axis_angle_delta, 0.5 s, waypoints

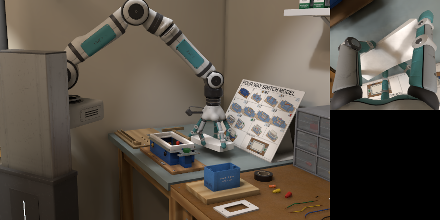R 443 -444 44, 0 0 -100, 92 -39 0, 76, tips 0 -46 146, 101 -33 139, 26 38 146, -26 38 146, -102 -33 137. Base. Camera -1103 -1153 521, 84 51 -20, 52 -86 -1

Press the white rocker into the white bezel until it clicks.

position: -7.4 4.8 5.8; rotation: -0.02 0.03 -1.00 11.4; gripper: 6.2; thumb: 0.0 2.5 -0.9; index: -0.1 0.1 0.1; middle: -1.0 -2.0 -0.6; ring: 1.0 -2.0 -0.6; little: 0.9 0.3 0.5
base: 0.0 0.0 0.0
